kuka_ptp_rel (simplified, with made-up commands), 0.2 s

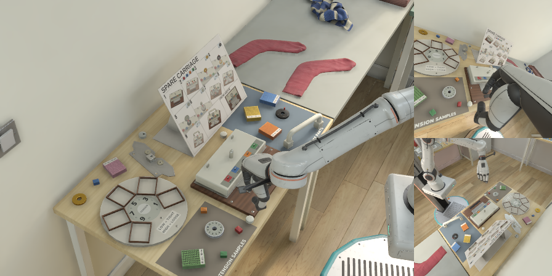R joints -32 21 93 -66 88 82, 613 181 183, 1 -2 -100, 47 -88 2, 12, tips 25 42 155, 25 91 156, 9 62 106, -14 57 93, -30 56 85. Torso joints 443. Base. Camera 577 1190 1391, 12 -71 -70, -98 -18 1

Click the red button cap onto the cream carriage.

PTP_REL {A1 -0.01, A2 0.24, A3 0.42, A4 0.13, A5 -0.64, A6 0.69}
GRIP(12.6)
SET_torso({t1 -17.6})
